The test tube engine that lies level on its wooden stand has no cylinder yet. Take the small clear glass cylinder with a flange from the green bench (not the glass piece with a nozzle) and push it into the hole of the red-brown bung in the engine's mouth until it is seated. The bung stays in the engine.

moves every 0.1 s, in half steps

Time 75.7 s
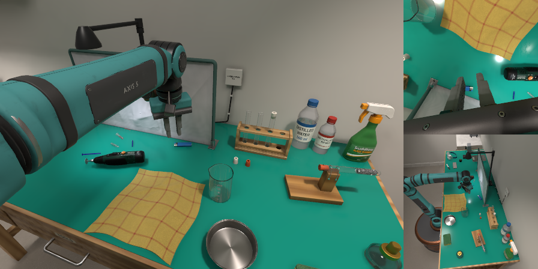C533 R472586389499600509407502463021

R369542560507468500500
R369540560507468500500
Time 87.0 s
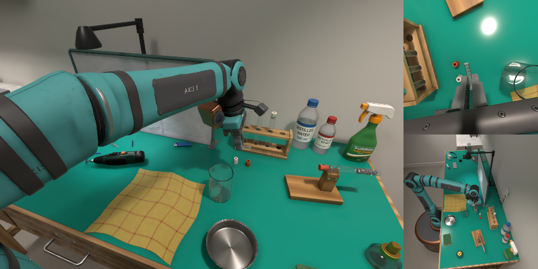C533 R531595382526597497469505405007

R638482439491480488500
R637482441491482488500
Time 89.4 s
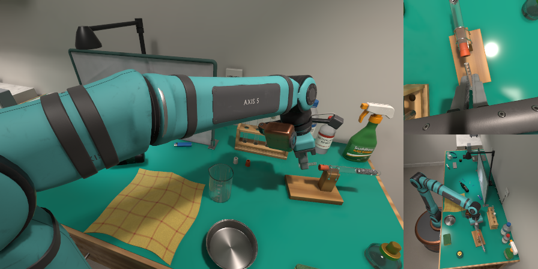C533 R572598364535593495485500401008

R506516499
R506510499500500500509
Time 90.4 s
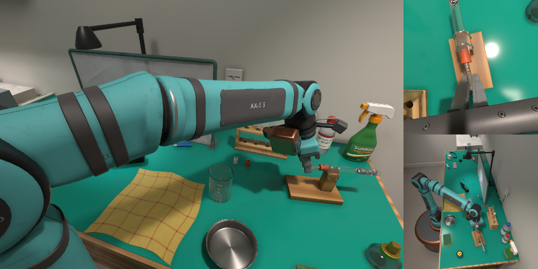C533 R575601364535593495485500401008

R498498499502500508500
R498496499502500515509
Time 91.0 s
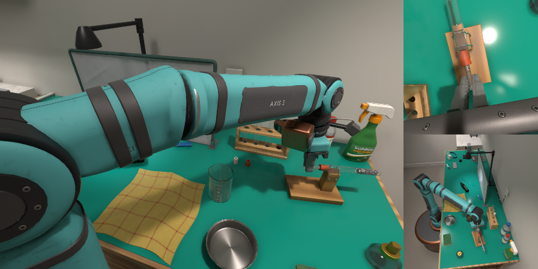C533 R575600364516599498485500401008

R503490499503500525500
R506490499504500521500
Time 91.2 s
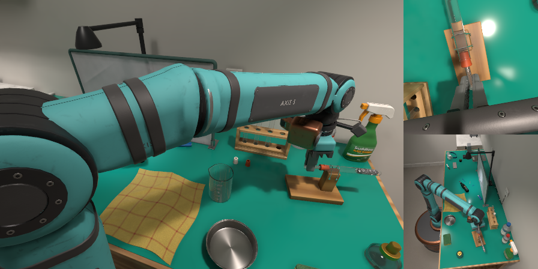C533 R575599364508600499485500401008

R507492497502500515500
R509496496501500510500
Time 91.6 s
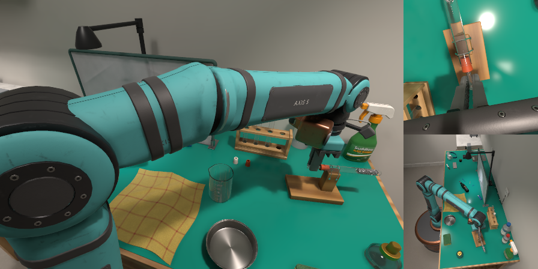C533 R578599363502600500485500401008

hold
hold
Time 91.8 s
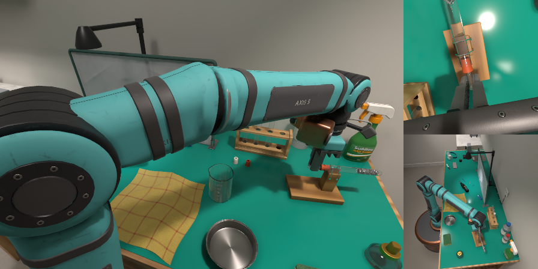C533 R578599363502600499485500401008

R498498499500500500540
R498498499500500500540
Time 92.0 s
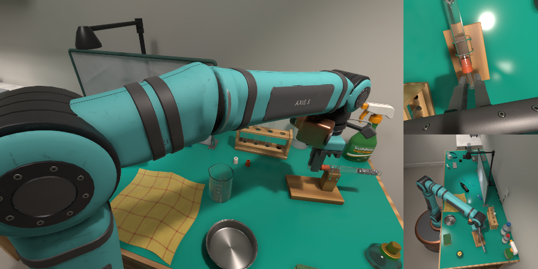C533 R578599363502600499485500401024

R498498499500500500540
R497498498501500498540
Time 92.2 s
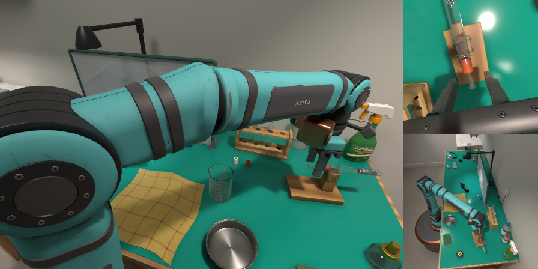C533 R578599363502600499485500401060

R497496498501500498540
R497496498500500500539
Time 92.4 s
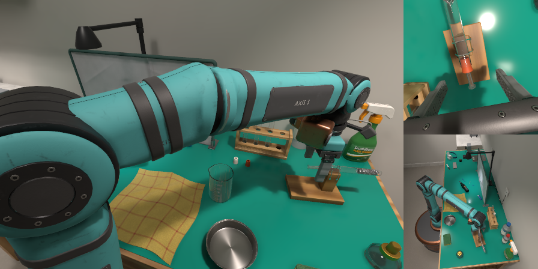C533 R578599363503600500485500401089

hold
hold
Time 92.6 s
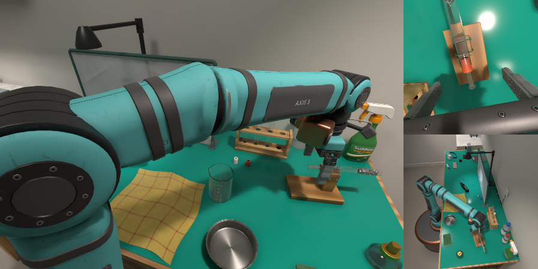C533 R578599363502600499485500401110

R498496499
R499482494501504498500
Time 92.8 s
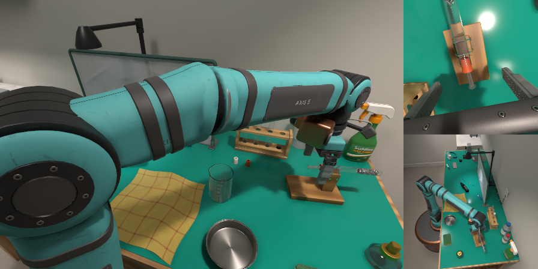C533 R578599363502600499485500401110

R501470491504512498500
R502470489511534497500
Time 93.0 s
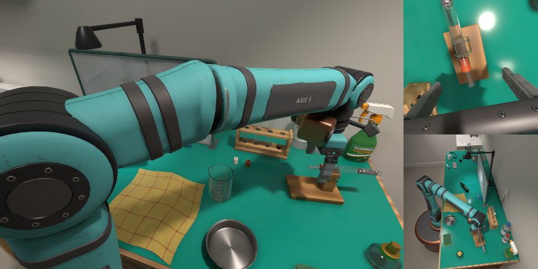C533 R578596362503600501481501402110

R502480492518558497500
R504488493524580499500
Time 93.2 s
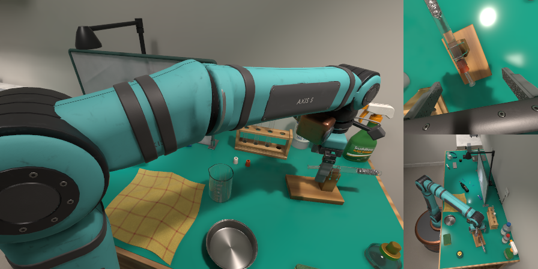C533 R579595362504600505467506406110

R505492491531588500500
R507496488533592504500
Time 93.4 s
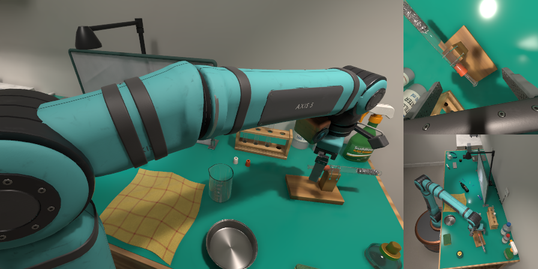C533 R579594361507599512442513420110

R507498488535592508500
R508502491535592512500
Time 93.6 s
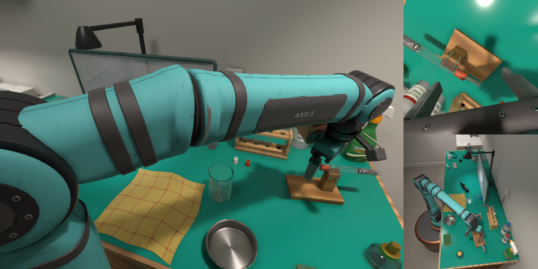C533 R580594360510597522417521448110

R507502493536590515500
R508506495537588520500
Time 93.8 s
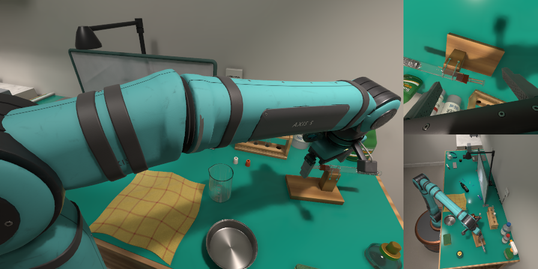C533 R581595360513595530405520477110

R508506495539586521500
R507508497537582523500
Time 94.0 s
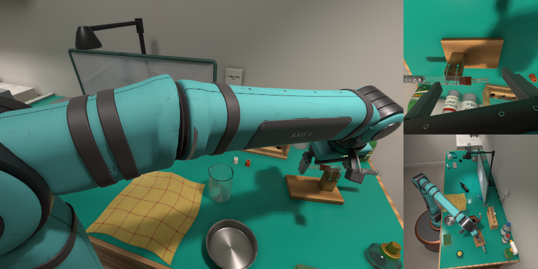C533 R582596359514592536401516499110

R506510499535572524500
R510522504526550518500
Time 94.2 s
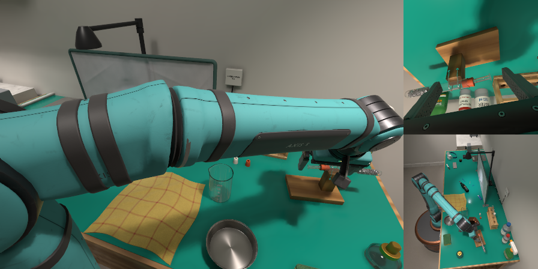C533 R583597359517588544404504529110

R513534510514528511500
R510534513507512504500
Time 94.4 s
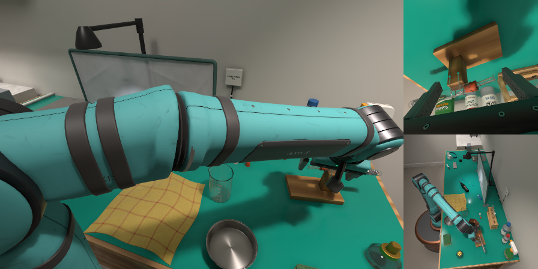C533 R584601360518587546407500536110

R508526514
R502512508
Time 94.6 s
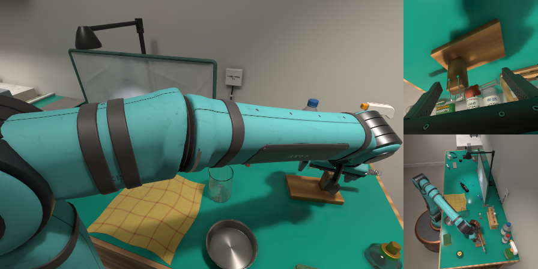C533 R585603362518587546407500537110

hold
hold
hold
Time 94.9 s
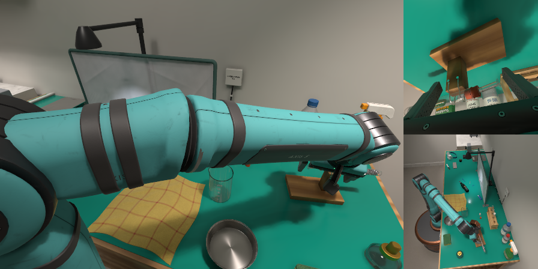C533 R585604362518587546407500537110

R498496499500500500468
hold
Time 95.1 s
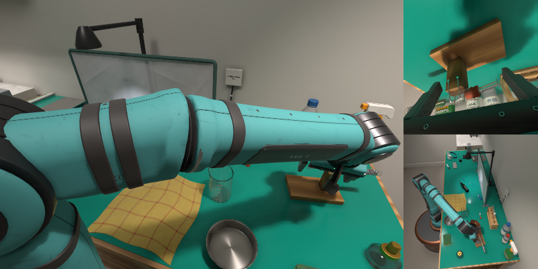C533 R585603362518587546407500537102

hold
hold
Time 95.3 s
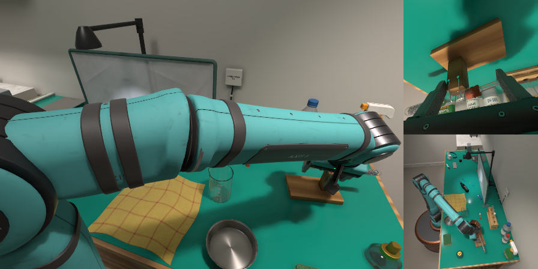C533 R585603362518587546407500537088

hold
hold
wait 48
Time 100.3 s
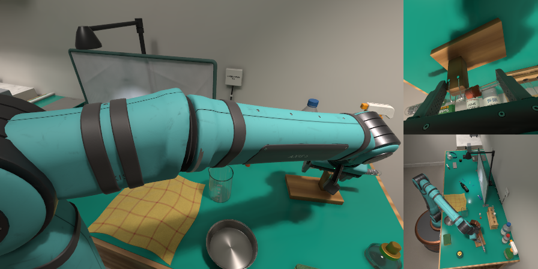C533 R585603362518587546407500537088

R496498500500500500522
hold
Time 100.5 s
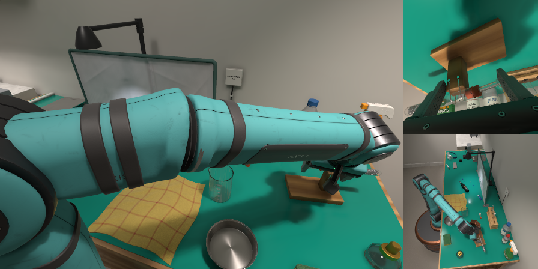C533 R585603362518587546407500537102

hold
R498496499
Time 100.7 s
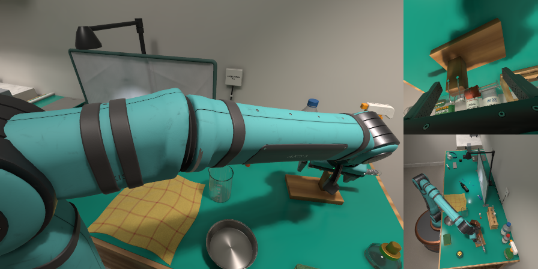C533 R585604362518587546407500537110

R499494497
R496486491
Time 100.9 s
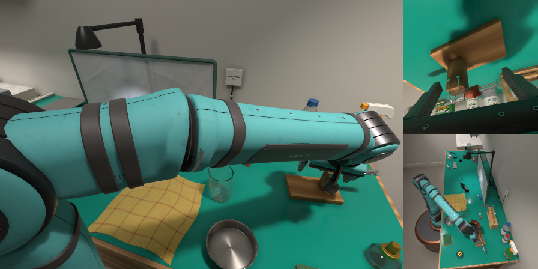C533 R585603362518587546407500537110

R492474483
R486452473
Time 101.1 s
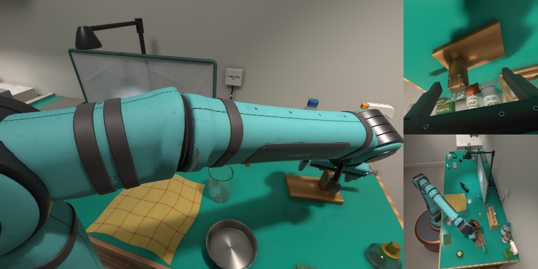C533 R585601360518587546407500537110

R486434466
R485422463
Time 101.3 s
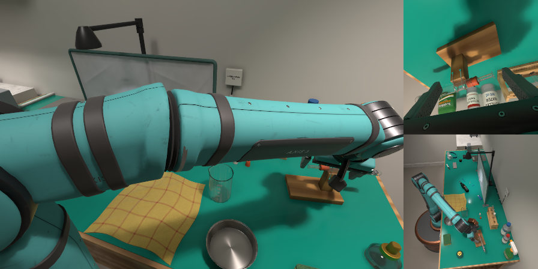C533 R583594357518587546407500537110

R486420466
R488426474
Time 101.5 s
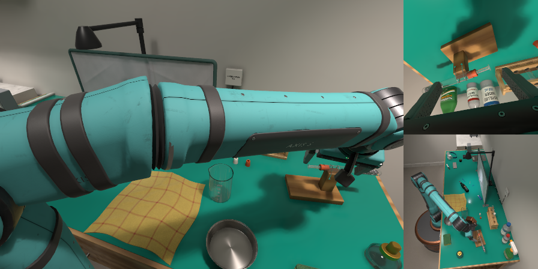C533 R582587354518587546407500537110

R491438480
R494456487
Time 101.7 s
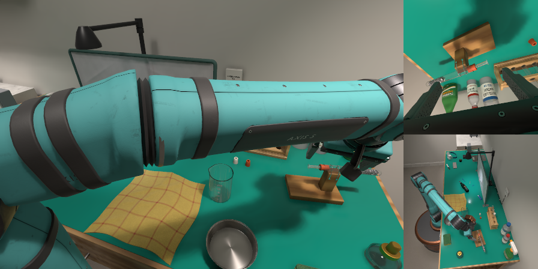C533 R582582353518587546407500537110

R494470491
R496482495
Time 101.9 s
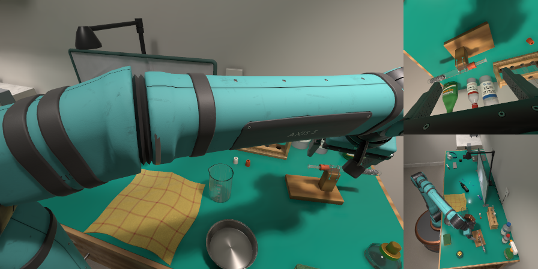C533 R581580352518587546407500537110

hold
hold
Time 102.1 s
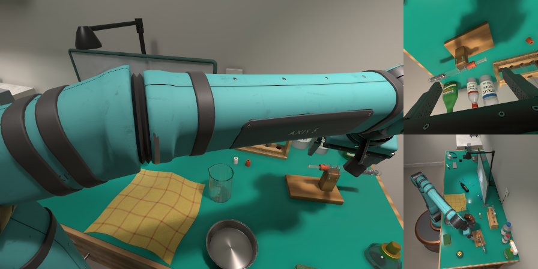C533 R581579352518587546407500537110

hold
hold
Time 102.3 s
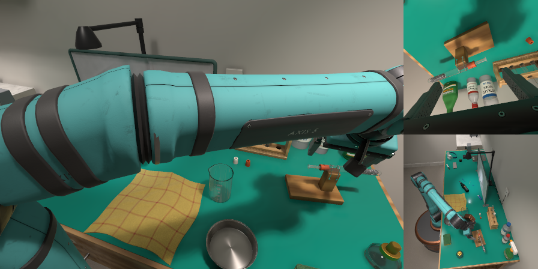C533 R581579352518587546407500537110

hold
hold
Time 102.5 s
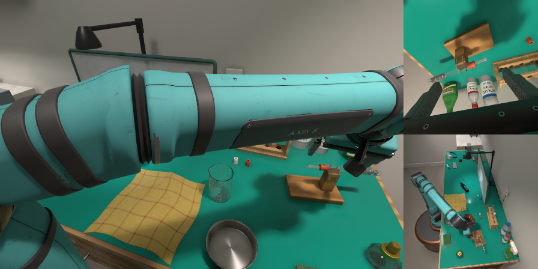C533 R581579352518587546407500537110

hold
hold
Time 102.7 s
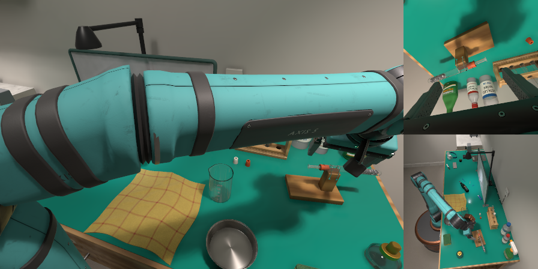C533 R581579352518587546407500537110

done
